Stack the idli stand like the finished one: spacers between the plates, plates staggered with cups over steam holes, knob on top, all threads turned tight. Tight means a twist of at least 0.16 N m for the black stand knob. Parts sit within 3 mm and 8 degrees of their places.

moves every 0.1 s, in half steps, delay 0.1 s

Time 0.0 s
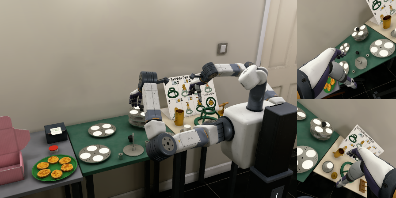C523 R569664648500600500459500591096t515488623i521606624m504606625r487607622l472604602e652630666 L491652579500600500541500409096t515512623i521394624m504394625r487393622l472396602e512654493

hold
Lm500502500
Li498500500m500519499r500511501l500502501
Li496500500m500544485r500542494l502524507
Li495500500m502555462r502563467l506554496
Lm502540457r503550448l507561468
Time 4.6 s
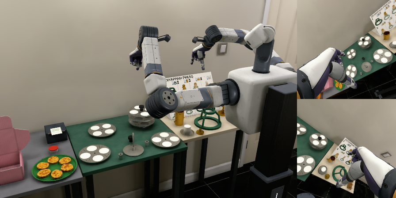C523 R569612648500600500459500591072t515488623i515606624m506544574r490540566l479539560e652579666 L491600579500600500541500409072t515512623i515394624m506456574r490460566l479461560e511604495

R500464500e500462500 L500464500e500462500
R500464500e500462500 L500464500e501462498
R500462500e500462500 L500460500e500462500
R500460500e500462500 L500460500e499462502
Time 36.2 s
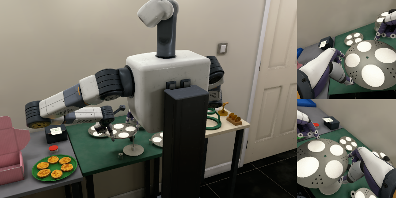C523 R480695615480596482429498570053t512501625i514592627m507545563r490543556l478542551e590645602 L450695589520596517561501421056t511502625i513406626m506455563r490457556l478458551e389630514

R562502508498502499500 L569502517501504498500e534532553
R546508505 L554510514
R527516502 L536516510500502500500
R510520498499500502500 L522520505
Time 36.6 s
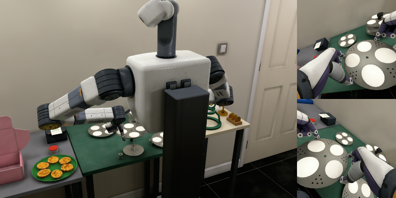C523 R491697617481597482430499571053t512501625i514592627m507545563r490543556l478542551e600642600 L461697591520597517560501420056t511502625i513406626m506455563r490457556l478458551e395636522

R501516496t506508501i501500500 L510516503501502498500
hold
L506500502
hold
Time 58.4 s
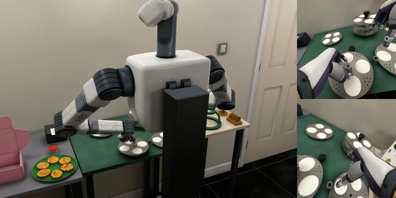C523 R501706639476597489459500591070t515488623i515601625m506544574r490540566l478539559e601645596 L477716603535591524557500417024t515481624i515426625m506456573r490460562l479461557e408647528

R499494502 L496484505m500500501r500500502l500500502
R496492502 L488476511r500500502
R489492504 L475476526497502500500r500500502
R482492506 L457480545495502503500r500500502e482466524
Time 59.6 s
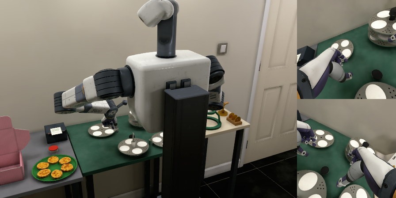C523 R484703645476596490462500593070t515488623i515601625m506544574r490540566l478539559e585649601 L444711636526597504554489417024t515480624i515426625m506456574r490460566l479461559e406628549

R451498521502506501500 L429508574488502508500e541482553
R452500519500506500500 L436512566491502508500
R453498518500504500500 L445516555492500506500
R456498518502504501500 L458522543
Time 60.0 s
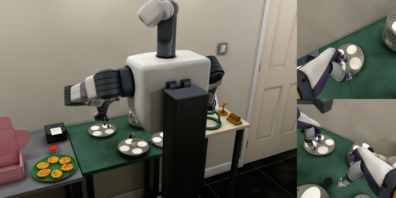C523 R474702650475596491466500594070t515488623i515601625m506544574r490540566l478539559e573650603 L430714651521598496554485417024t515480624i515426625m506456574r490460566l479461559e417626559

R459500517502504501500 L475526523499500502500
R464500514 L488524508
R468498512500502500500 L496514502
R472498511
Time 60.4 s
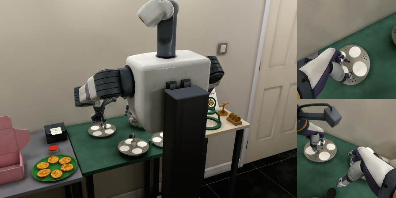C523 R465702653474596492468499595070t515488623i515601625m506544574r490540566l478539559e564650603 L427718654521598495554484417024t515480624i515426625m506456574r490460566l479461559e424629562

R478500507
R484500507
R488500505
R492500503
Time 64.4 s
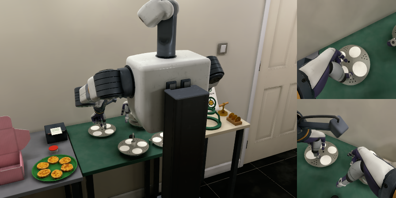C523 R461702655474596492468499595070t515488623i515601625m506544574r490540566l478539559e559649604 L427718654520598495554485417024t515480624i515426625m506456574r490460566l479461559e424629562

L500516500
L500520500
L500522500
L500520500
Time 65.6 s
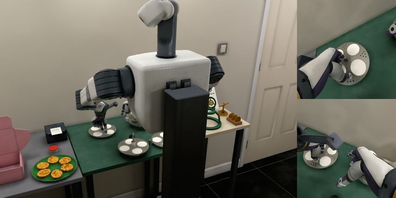C523 R461702655474596492468499595070t515488623i515601625m506544574r490540566l478539559e559649604 L429724651519598496554486417026t515480624i515423626m506456574r490460566l479461559e425632561

L518510455
L519510456i499504500
L517510462
L514510468i500504500
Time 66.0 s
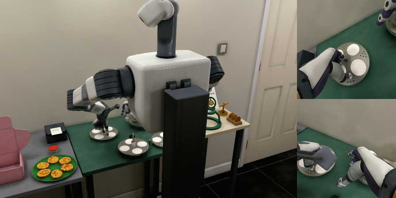C523 R461702655474596492468499595070t515488623i515601625m506544574r490540566l478539559e559649604 L433724642519598496554486417025t515480624i514425626m506456574r490460566l479461559e415631555

L509510474
L506510481
L505506488
L504500493i500503499
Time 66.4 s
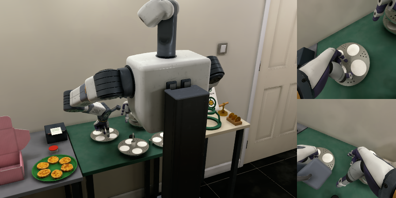C523 R461702655474596492468499595070t515488623i515601625m506544574r490540566l478539559e559649604 L434724639519598496554486417024t515480624i515426626m506456574r490460566l479461559e413631553

L501490496
L500480497i500501499
L500484500i500498500
L500494500
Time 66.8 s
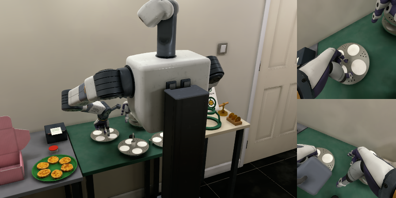C523 R461702655474596492468499595070t515488623i515601625m506544574r490540566l478539559e559649604 L434721638520598495554485417023t515480624i515428625m506456574r490460566l479461559e411629552

hold
hold
hold
hold
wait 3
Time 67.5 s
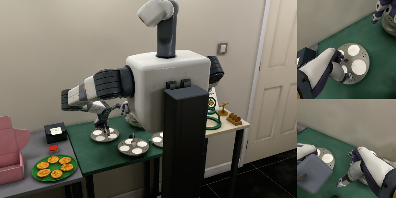C523 R461702655474596492468499595070t515488623i515601625m506544574r490540566l478539559e559649604 L434721638520598495554485417024t515480624i515426625m506456574r490460566l479461559e411629552

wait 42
R496504499 L485496503t500513500i500487500
R491510498 L468494504503504500500t500524500i500475500e487488497
R488514495 L452494504508514499500t500529499i500471499
R488516495 L445498503514526496500
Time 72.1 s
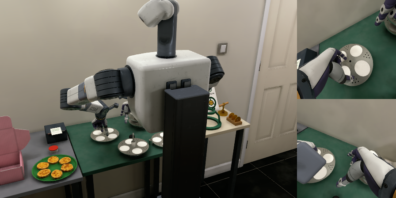C523 R460703655474596492468499595070t515488623i515601625m506544574r490540566l478539559e558649604 L430720639520598496552486416050t515497625i515407626m506456574r490460566l479461559e410628552

R485518495 L445500503517534496500
R484518494 L451500503518536494500
R485518495 L455500504516530493500
R487520497 L455498506514522496500t500501500
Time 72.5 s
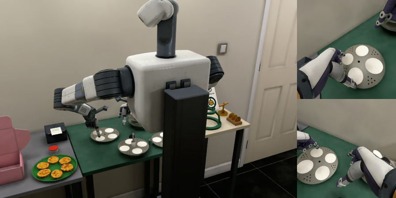C523 R457707654474596492468499595070t515488623i515601625m506544574r490540566l478539559e554650602 L419720639524597502529495404071t515512623i515395624m506456574r490460566l479461559e404626548

R485520495 L461498506510518498500
R485524495 L465500504507512498500
R484526494 L469502502
R487528494e481500494 L479502500
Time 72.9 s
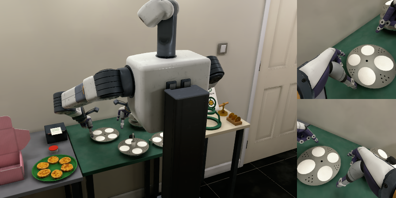C523 R453713652474596492468499595070t515488623i515601625m506544574r490540566l478539559e549651600 L410720641526596506519501402072t515512623i515395624m506456574r490460566l479461559e405630545

R490526497e483500496 L492500501500502500500
R494522500e487500494
R497518500e490502494
R498514499e493502496
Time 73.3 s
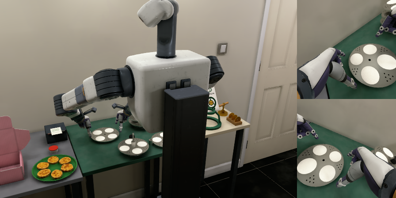C523 R451718652474596492468499595070t515488623i515601625m506544574r490540566l478539559e545651599 L408720641526596506518501402072t515512623i515395624m506456574r490460566l479461559e405631545

R498510499
R500506500
hold
hold
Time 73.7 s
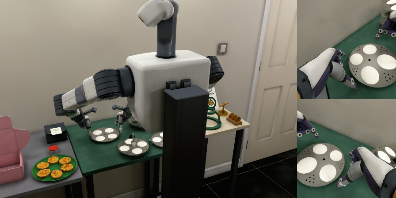C523 R451720652474596492468499595070t515488623i515601625m506544574r490540566l478539559e545651598 L408720641526596506518501402072t515512623i515395624m506456574r490460566l479461559e405631545

hold
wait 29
R500512500 L500510500
R500524500 L500522500
R500532500501502498500 L502532501
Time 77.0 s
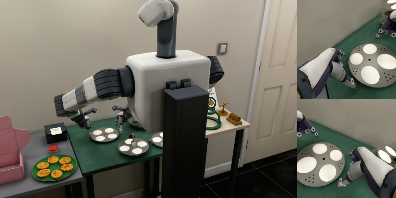C523 R451722652474596492468499595070t515488623i515601625m506544574r490540566l478539559e544652598 L409722641526596506518501402072t515512623i515395624m506456574r490460566l479461559e407633545

R498534499 L502534501
R494530498 L507530501
R488520495 L513522500
R487508497 L514510502
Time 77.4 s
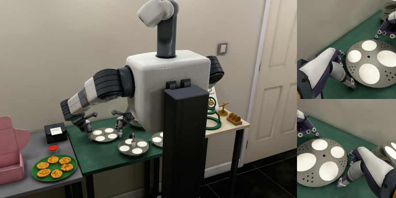C523 R450728651475596493469499595070t515488623i515601625m506544574r490540566l478539559e539652595 L410728641526596506518501402072t515512623i515395624m506456574r490460566l479461559e413638547

R487502497 L512504502
L506500502
Ri501505498
R498500499i501506498
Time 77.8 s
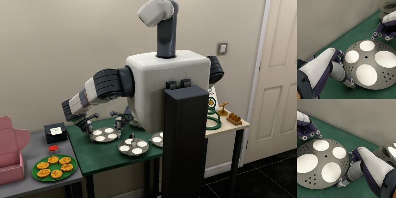C523 R449729651475597493469499595070t515488623i515602625m506544574r490540566l478539559e537651595 L411729642526596506518501402073t514513623i515394624m506456574r490460566l479461559e414638547

Ri501507498
hold
Ri500502499 Lt502499500i501500500
Ri500498500
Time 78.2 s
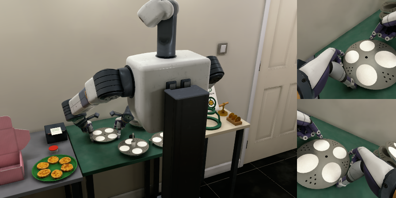C523 R448729651475596493469499595073t514488623i515608623m506544574r490540566l478539559e537651595 L412729642526596506518501402073t514513623i515394623m506456574r490460566l479461559e414638547

Ri500498501 Lt502498501
hold
Rt501509502i500490502 Lt501495502i500509503
Rt501509503i500488503 Lt500492502i499511503r500500499
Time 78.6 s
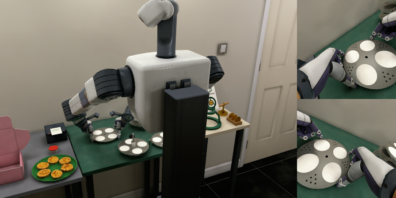C523 R448729651475596493469499595070t514489623i515604624m506544574r490540566l478539559e537651595 L412729642526596506518501402071t515511623i515395624m506456574r490460566l479461559e414638547

Rt501513503i500486503m500500497r500500497l501501498 Lt500488503i500515503m500500497r500500497l500500498
Rt501512503i500488503 Lt501486503i501513503l501500497
Ri501489502m500500497r500500497l501501497 Li501512502m500500497r500500497
Rt503510502m500500497r500500497 Lm500500497r500500497l501499497
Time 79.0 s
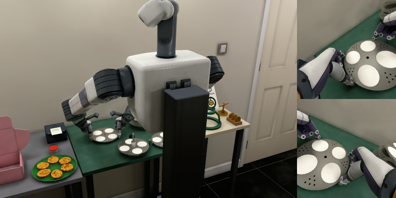C523 R449729651475597493469499595059t511495625i514594627m506544571r490540563l479540557e537651595 L411728641526596506518501402058t512504625i514405626m506456571r490460563l479461557e413638547

R496498499m500500497r500500497l500500498 L507500501m500500497r500500497
R494490498m500500497r500500497l500500498 L506492502m500500497r500500497l500500498
R494478498m500500497r500500497l500500498 L507480504i501506501m500500497r500499497l500500498
R494464498 L507464504
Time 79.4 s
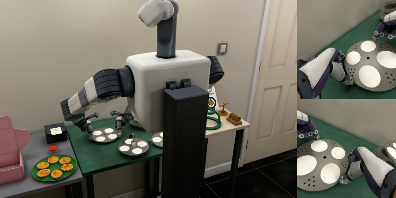C523 R449727651475597493469499595055t510498625i514592627m506544567r490540560l479540554e539652595 L411727641526596506518501402056t511502625i514408626m506456567r490460559l479460554e411637546

R494452498m500500497r500501498l500501498 L507452501t504493502m500500497r500499498l500499498e459454496
R495440496 L507442501e456440499
R498430496m500501497r499501498l500501498e530492523 L510432501e454432498
R503420490e537492524 L518420494m500499498r500499499l500499499e451422493
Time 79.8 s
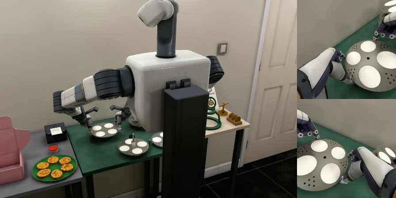C523 R449717651475597493469499595054t510498625i514592627m506544564r491541558l479541552e542651597 L411717641525597506518501402055t510502625i514408627m506456564r490459558l478459552e404628545

R513414482e544494519 L526416485
R527418468499498502500r500502499l500501499 L542420470500498497500
R543432455 L559434456t505494501r499499499
R555452445 L569452446
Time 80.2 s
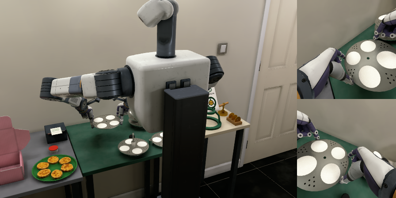C523 R456699645475597493468499595055t509499625i514592627m506545563r490542556l478542551e557651602 L418699635526597506519501402055t510501625i514408627m506455563r490458557l478458551e391610540

R562470440500498503500 L576470441
R564486437e578510485 L580484440500498497500
R567494436500498500500 L582492438
R567498436 L580496440
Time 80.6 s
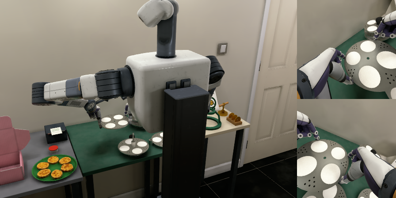C523 R471695632475597493467498594055t509498625i514592627m506545563r490543556l478542551e574654598 L433695622526596506520501402054t509501625i513408627m506455563r489458556l478458551e387615529

R567498436497498500500 L580498440501500498500
R567498436 L582498438501498498500e503528479
R562498440500498500500 L576496441
R556498443500498500500 L571496448
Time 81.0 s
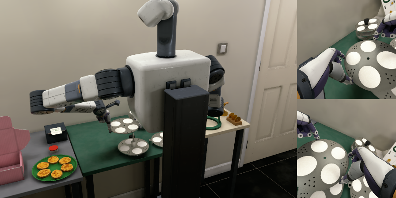C523 R484695621475597492466499594055t509498625i514592627m506545563r490543556l478542551e586654594 L447695610525596507521502402054t509501625i513408627m506455563r489458556l478458551e387620524

R549500452499498502500e554490483 L562500455
R537508463499498502500 L548508465498500499500
R523516473 L536514476
R511520483 L524518487
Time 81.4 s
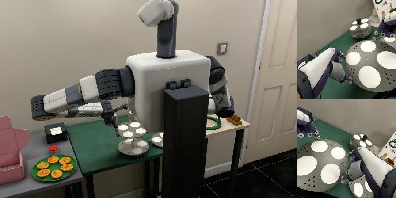C523 R495697612475597492465499594055t509498625i514592627m506545563r490543556l478542551e600653588 L458697601525597507522501402054t509501625i513408627m506455563r489458556l478458551e389626522

R501518493 L514518496
R495510496 L508510499501500498500
hold
hold
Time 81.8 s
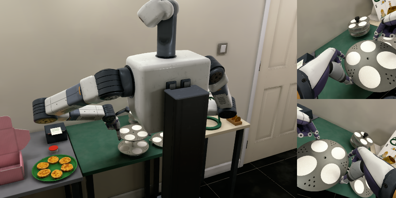C523 R496700611475597492465499594055t509498625i514592627m506545563r490543556l478542551e601653587 L458700600525597507522501402054t509501625i513408627m506455563r489458556l478458551e390628521

hold
L507498504500502497500
R496498499499504502500 L506498508500504497500
R496500499 L505500510501504498500
R496502499502504501500 L505502510501506498500
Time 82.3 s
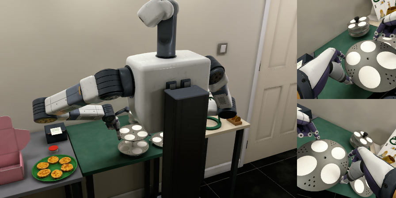C523 R496700611475596492467499594055t509499625i514592627m506545563r490543556l478542551e601653587 L458700601526596506520501402054t509501625i513409627m506455563r489458556l478458551e390628522

R496504499502504501500 L506502508
R494506498 L508504506
R494504498499502502500 L509504502500502500500
R494502498 L507502501e502496510
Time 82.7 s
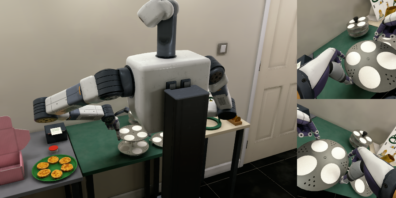C523 R496701611475596493469499595055t509498625i514592627m506545563r490543556l478542551e600654586 L458701602526597506518501402054t509501625i513408627m506455563r489458556l478458551e390628523

L507500501
hold
hold
hold
R496502499 L509500502
